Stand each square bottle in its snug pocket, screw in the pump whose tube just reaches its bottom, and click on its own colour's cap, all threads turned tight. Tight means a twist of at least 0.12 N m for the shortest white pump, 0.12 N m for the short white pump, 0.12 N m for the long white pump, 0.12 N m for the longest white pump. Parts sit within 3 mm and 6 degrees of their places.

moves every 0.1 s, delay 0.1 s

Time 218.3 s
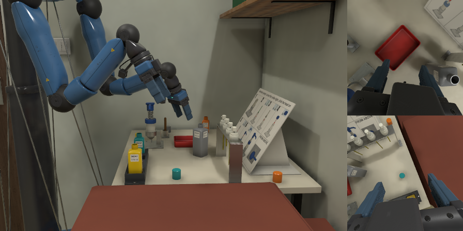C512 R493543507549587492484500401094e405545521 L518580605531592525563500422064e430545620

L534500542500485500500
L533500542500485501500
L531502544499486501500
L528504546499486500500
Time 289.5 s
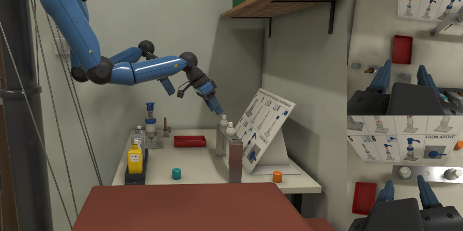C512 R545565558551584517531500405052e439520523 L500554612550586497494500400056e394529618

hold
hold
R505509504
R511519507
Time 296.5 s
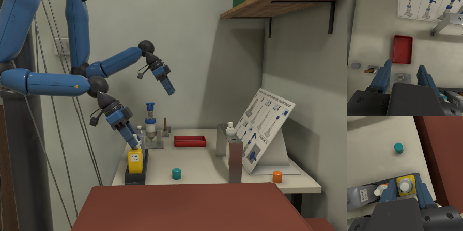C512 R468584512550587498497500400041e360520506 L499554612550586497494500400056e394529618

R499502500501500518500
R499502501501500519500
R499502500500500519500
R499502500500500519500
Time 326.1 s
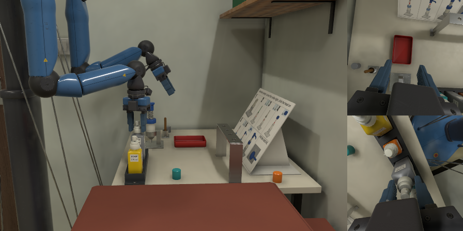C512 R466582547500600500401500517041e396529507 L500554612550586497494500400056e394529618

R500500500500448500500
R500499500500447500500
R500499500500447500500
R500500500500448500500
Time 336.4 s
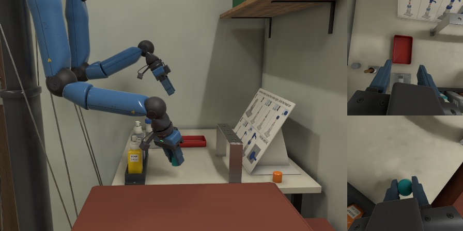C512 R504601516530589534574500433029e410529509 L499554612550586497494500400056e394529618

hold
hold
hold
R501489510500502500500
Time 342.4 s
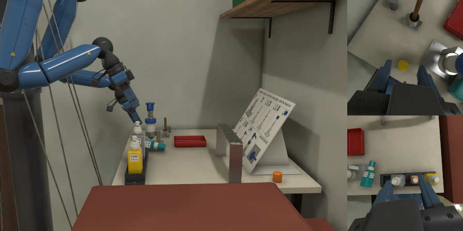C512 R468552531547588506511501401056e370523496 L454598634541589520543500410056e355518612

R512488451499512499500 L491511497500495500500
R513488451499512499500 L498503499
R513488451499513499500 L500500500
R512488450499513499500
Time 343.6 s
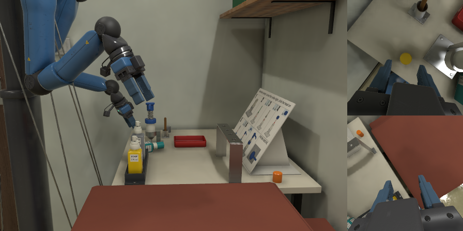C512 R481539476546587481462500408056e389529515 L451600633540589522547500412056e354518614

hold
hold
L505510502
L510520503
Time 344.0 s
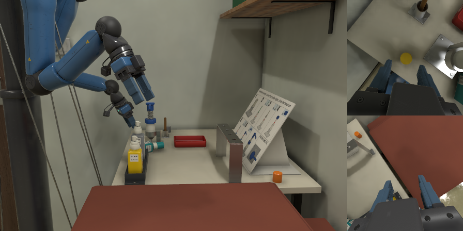C512 R481539476546587480461499408056e390529515 L452602633541589522547500412056e355519614

L511522504500499501500
L510521505500499501487
L509518505
L506515504
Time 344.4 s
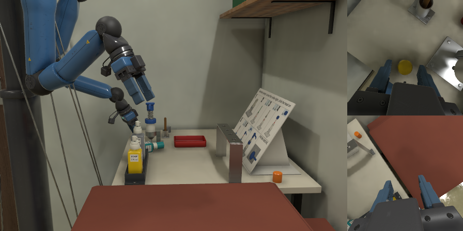C512 R481539476546587480461499408056e390529515 L457612635540589522548500412048e363522613

L503509502
L501502500
hold
L500500500500500500482
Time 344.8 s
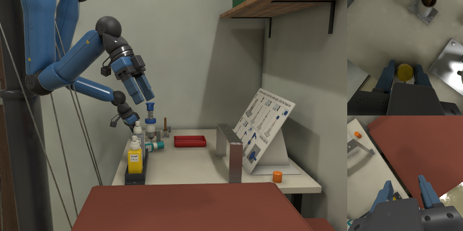C512 R481539476546587480461499408056e390529515 L458614636540589522548500412043e365523613

L500500500
hold
hold
L500498500
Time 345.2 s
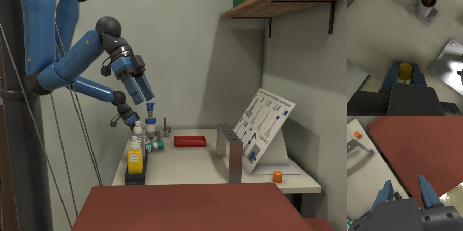C512 R481539476546587480461499408056e390529515 L458614636540589522548500412029e365523613

L500489500500500500495
L500479500
L500473500
L499472500
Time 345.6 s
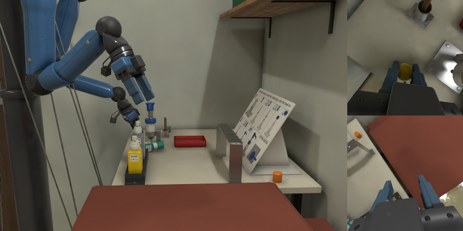C512 R481539476546587480461499408056e390529515 L458606636540589522548500412029e362522613

L500483500
L500495500
hold
hold
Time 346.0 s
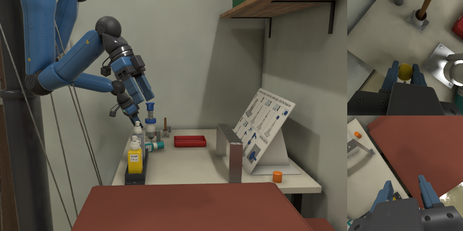C512 R481539476546587480461499408056e390529515 L457602636540589522548500412029e360521613

L501484499501508497500
L502468496502515494500
R499499499 L501462491503517493500
L501461487503517493500
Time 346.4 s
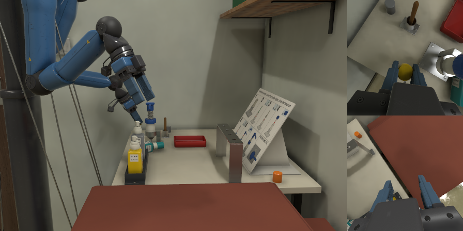C512 R481539476546587480461499408056e390529515 L458592634547586517535500406029e356519610

L501463481501517494500
L500467475501517494500
L499472468501517494500
L498478463500517494500
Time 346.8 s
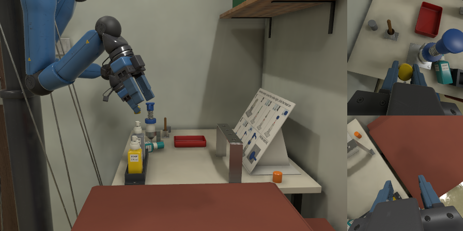C512 R481539475546587480461499408056e390529515 L458575623559580504506501400029e345512612

L498484460499517495500
L497489458499517495500
L496494457499517496500
L496497456499517497500
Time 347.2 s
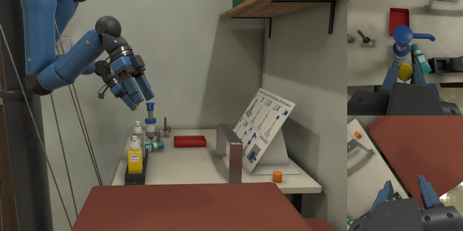C512 R481539476546587480461499408056e390529515 L456570604564576487480501402029e343510633

L496498456499517497500
L496499456498517498500
L495500456499517499500
L494500456500517500500
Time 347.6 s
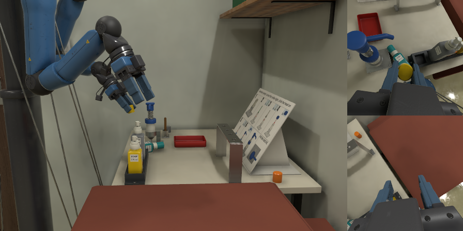C512 R481539476546587480461499408056e390529515 L454570585561573470455501411029e355513649

L494500456499517500500
R500500500 L495500456500517501500
L497500457501517502500
L499500457501518502500
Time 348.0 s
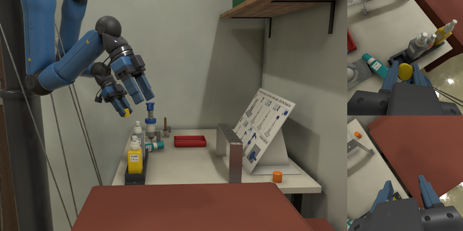C512 R481539476546587480461499408056e390529514 L452570565551574456434501425029e368519649

L501500457501518502500
L503500458502517502500
L504500459503517503500
L506500460503517503500
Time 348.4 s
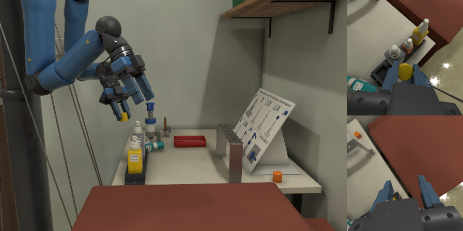C512 R481539476546587480461499408056e390529514 L453570546535577447416500446029e380525638

L509500461504517503500
L511501462505517502500
L513501463505517502500
L514500464506516502500
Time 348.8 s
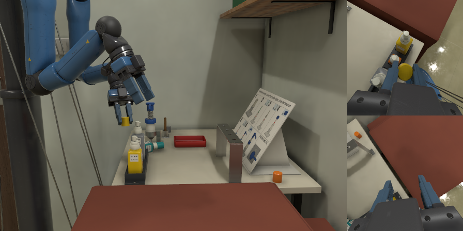C512 R481539476546587480461499408056e390529515 L457570531520581445406500466029e391529625

L516500465506516502500
L516500466507517502500
L515500472507517501500
L512500479506515500500
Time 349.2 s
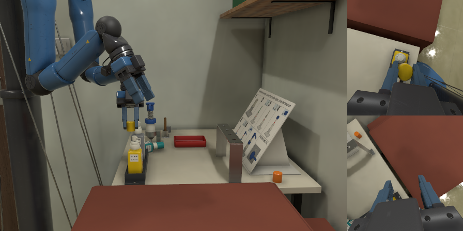C512 R481539476546587480461499408056e390529515 L465571514502588452400500495029e411527602

L506499489504509500500
hold
hold
hold
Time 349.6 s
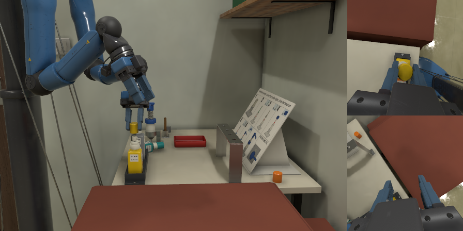C512 R481539476546587480461499408056e390529514 L467571511498589455400500504029e415526598

hold
hold
L502510497
L502519496499500500492
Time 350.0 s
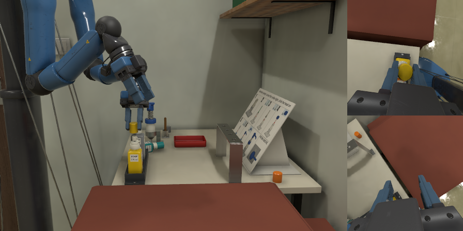C512 R481539476546587480461499408056e390529515 L467572511498589455400500503029e416525598

L501518497
L500514500
L500512500
L500511500
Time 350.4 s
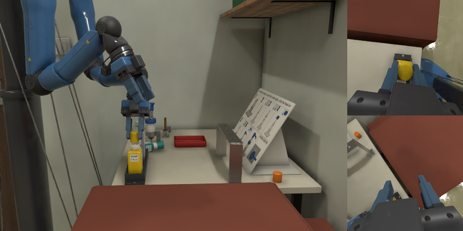C512 R481539476546587480461499408056e390529514 L467580510498589454400500503030e416525597

L500510500
L500510500
L500512500
L500513499
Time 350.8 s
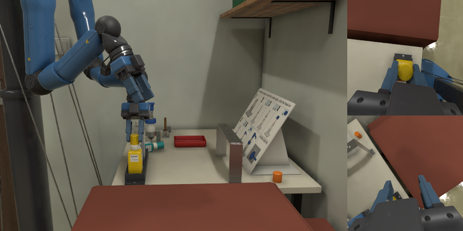C512 R480539476546586480461499408056e390529515 L467581510498588453400500503030e416525597

L500514499
L500513499
L500508499
L500503500
L500501500
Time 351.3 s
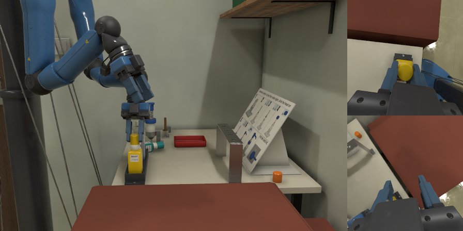C512 R480539476546587480461499408056e390529515 L467581510498589454400500503030e416525597

L500500499
L500499500500500499500
hold
hold
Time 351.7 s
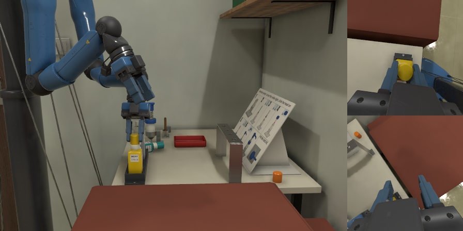C512 R481539476546587480461499408056e390529514 L467581510498589455400500503030e416525597

hold
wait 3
L501499499
hold
hold
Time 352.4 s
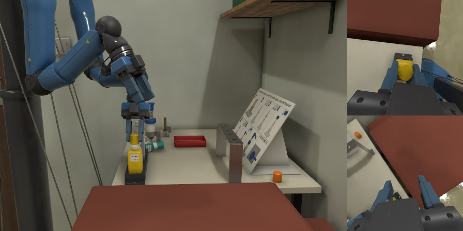C512 R481539476546587480461499408056e390529514 L467581510498589455400500503030e416525597

hold
L500502500
L500504500500500499510
hold
hold
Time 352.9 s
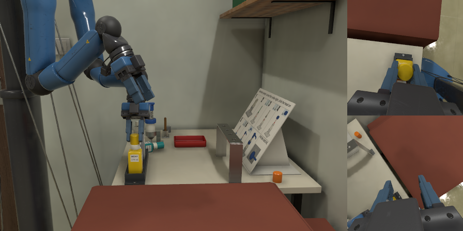C512 R481539476546587480461499408056e390529515 L467581510499589455400500503030e416525597

hold
hold
hold
L499498501
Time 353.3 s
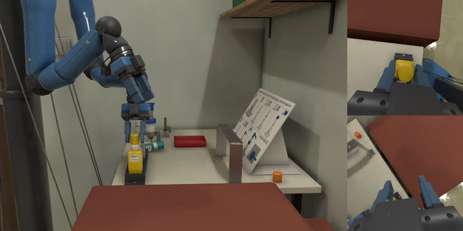C512 R481539476546587480461499408056e390529515 L467582510499589455400500503040e416525597

L499486507
L501474515500498500500
L507472525500492500500
L514475533501485501515
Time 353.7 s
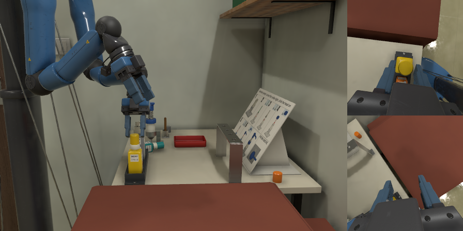C512 R481539476546587480461499408056e390529514 L468574515501589455400501500040e413527601

L520483538502482501500
L524491540502482500500
L525497541502481500500
L525499542502481501500
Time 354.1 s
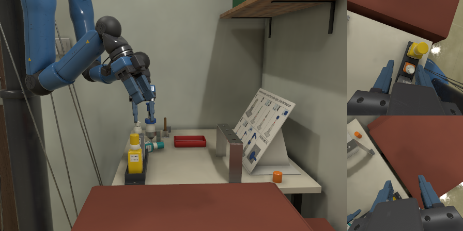C512 R481539476546587480461499408056e390529515 L477567532512590458404500474055e410528608

L524500543502481501500
L522500544502481500500
L519500545502482500500
L515501547501482501500
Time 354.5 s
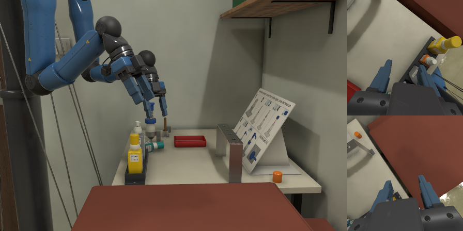C512 R481539476546587480461499408056e390529515 L486567549521591464413500450055e408529612

L512501547501481501500
L510501548502481501500
L508500548502482501500
L506500548502482501500
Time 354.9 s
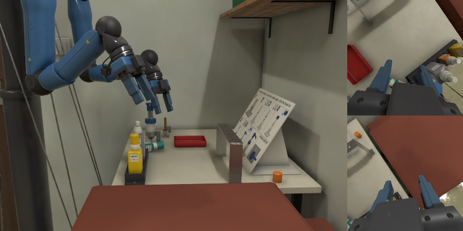C512 R481539476546587480461499408056e390529515 L492567570528592473431500428055e403529616

L504500549502481501500
L502500549501481501500
L501500549501481501500
L500501549501482502500
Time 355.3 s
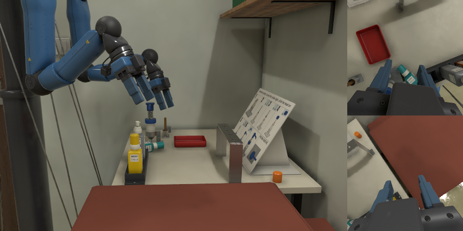C512 R481539476546587480461499408056e390529515 L494567594534593484458500409055e397529618

L500501549501482502500
L500500548501481501500
L500500548501481502500
L499500549501482502500
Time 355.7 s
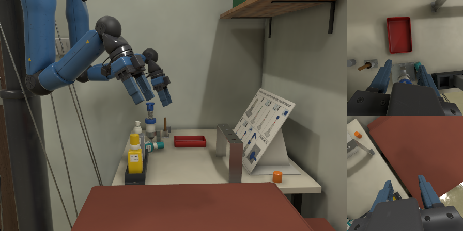C512 R481539476546587480461499408056e390529515 L494567616534594494485499401055e396529618

L499500549501482502500
L500501549501481502500
L500505548501481501500
L499510547500481501500
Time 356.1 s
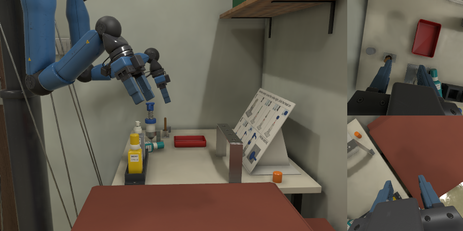C512 R481539476546587480461499408056e390529515 L494568636532595503510500400055e399529618

L500516545500482502500
L500523541500482502500
L499531535500481501500
L499537528500481501500
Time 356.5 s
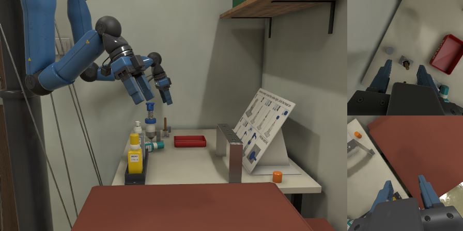C512 R481539476546587480461499408056e390529515 L493577657527596512541499409055e404529621

L499541519500482502500
L499542512500482502500
L499536507500482501500
L499527503500483500500
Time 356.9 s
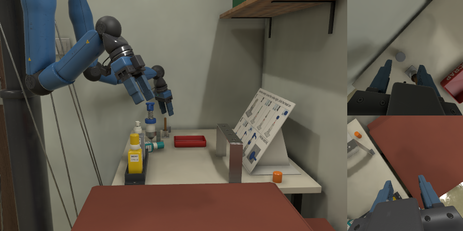C512 R481539476546587480461499408056e390529515 L493595665520596518565500424055e409529623

L500514500500490500500
L500504499500497500500
hold
hold
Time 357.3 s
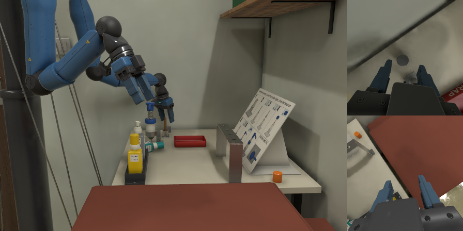C512 R481539476546587480461499408056e390529515 L493600666518596520574500433055e410528623

L500510504
L501521508499500500500
L502524507
L503522506500499500487
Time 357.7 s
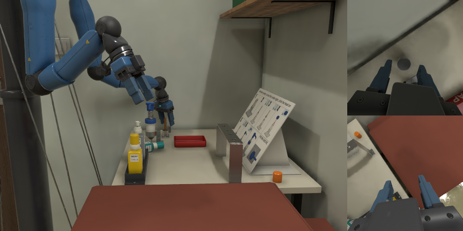C512 R481539476546587480461499408056e390529515 L493608668518597519574500433055e413528625

L503519505
L502516503500500500500
L501509501
hold
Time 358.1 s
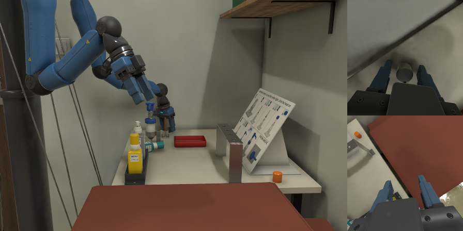C512 R481539476546587480461499408056e390529515 L494615670517597519575500434044e417527627

hold
L500500500500500500482
L500500500
hold
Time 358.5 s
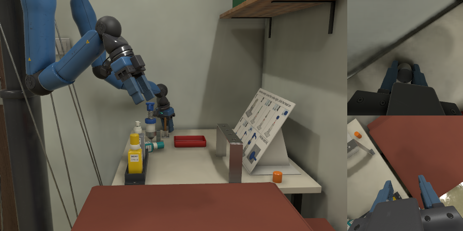C512 R481539476546587480461499408056e390529515 L494614670518597519575500434029e417527627

hold
L500499500
L500490500
L500479500
L500472500
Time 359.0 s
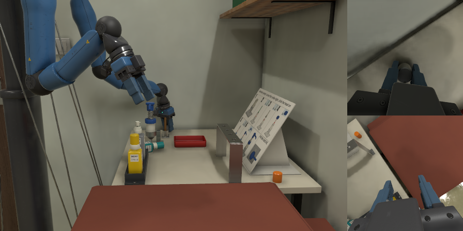C512 R481539476546587480461499408056e390529515 L494613670517597519575500434029e416527627

L500472500
L500483500
L500495500
hold
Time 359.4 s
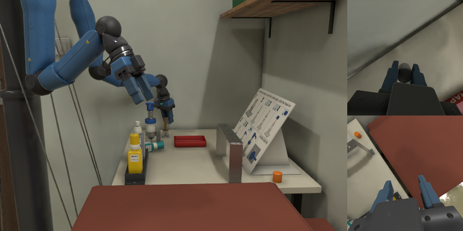C512 R481539476546587480461499408056e390529515 L494602670518597519575500434029e413528625

hold
hold
L507487491500507500500
L513474480500514500500
